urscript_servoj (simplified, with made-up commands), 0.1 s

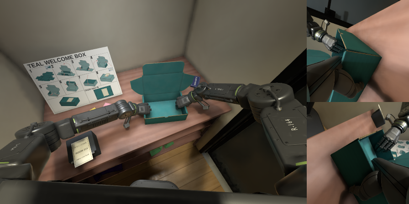R joints 74 24 -125 54 -26 36 56, 572 -142 836, 33 0 -94, -30 95 -11, 3, tips 14 25 104, 17 42 104, 4 41 104, -10 39 101, -22 39 91. L joints 40 36 -75 88 43 -29 -33, 520 77 844, 48 9 -88, -16 99 1, 5, tips 12 -32 102, 18 -49 103, 3 -50 103, -11 -50 102, -23 -52 92. Torso joints 845. Base. Head 3 54. Camera 126 3 1504, 58 3 -81, 5 -100 0
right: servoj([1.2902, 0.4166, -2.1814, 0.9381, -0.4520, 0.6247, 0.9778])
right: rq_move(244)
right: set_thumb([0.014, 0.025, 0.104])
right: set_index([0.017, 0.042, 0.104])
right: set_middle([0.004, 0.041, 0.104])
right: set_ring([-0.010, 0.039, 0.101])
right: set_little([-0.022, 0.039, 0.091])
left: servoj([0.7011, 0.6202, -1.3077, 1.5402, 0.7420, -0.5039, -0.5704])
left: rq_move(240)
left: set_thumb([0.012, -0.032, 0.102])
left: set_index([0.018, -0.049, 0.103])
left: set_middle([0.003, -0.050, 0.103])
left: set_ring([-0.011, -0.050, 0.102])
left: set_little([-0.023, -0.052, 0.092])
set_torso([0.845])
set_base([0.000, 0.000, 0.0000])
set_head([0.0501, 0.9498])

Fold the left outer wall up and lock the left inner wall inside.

right: servoj([1.2580, 0.3365, -2.1645, 0.8424, -0.4536, 0.6747, 0.9531])
right: rq_move(255)
right: set_thumb([0.017, 0.057, 0.090])
right: set_index([0.017, 0.030, 0.098])
right: set_middle([0.004, 0.035, 0.101])
right: set_ring([-0.010, 0.038, 0.100])
left: servoj([0.6357, 0.6582, -1.2531, 1.5840, 0.6524, -0.5047, -0.4977])
left: rq_move(255)
left: set_thumb([0.013, -0.037, 0.101])
left: set_index([0.018, -0.047, 0.103])
left: set_middle([0.003, -0.049, 0.103])
left: set_ring([-0.010, -0.049, 0.102])
